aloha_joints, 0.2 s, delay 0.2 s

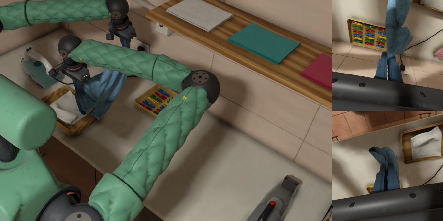R joints 107 1 -91 107 -80 86 -75, 532 281 335, 10 0 -100, 1 100 0, 4. L joints 105 53 -89 106 90 -91 53, 798 279 410, 26 0 -97, 1 100 0, 4. Torso joints 785. Base. Camera -229 -648 1340, 61 41 -68, 62 -78 8
[1.830, 0.920, -1.551, 1.849, 1.567, -1.584, 0.918, 0.04, 1.859, 0.018, -1.595, 1.861, -1.401, 1.497, -1.301, 0.03, 0.785, 0.000, 0.000, 0.000]

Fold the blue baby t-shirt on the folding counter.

[1.835, 0.909, -1.543, 1.868, 1.574, -1.596, 0.948, 0.05, 1.858, 0.015, -1.704, 1.940, -1.612, 1.446, -1.208, 0.00, 0.785, 0.000, 0.000, 0.000]
